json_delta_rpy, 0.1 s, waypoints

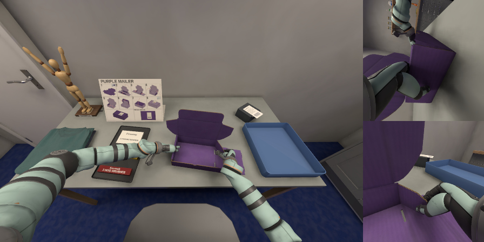R 442 -237 31, 54 30 -78, 49 -87 0, 0, tips 14 34 104, 18 44 105, 7 44 104. L 466 40 34, 51 -28 -81, 11 96 -27, 4, tips 11 -33 102, 19 -48 104, 4 -51 104. Base. Head 0 45. Camera 98 0 685, 67 0 -74, 0 -100 0

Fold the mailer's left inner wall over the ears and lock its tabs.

{"right": {"position": {"x": -0.5, "y": -0.5, "z": -1.6}, "rotation": {"roll": -0.1, "pitch": 0.3, "yaw": 0.0}, "thumb": {"thumb_x": 3.3, "thumb_y": 27.5, "thumb_z": -14.5}, "index": {"index_x": -2.3, "index_y": -18.9, "index_z": -9.7}, "middle": {"middle_x": -2.6, "middle_y": -9.3, "middle_z": -5.5}}, "left": {"position": {"x": 0.0, "y": -2.0, "z": -8.1}, "rotation": {"roll": 14.3, "pitch": -1.5, "yaw": -0.3}, "grip": 0.00, "thumb": {"thumb_x": 3.3, "thumb_y": -9.7, "thumb_z": -3.1}, "index": {"index_x": -1.2, "index_y": 7.5, "index_z": -2.7}, "middle": {"middle_x": -0.2, "middle_y": 6.1, "middle_z": -3.1}}, "base": {"forward": 0.0, "left": -0.4, "turn_left": 0.0}, "head": {"pan": -0.6, "tilt": 1.1}}
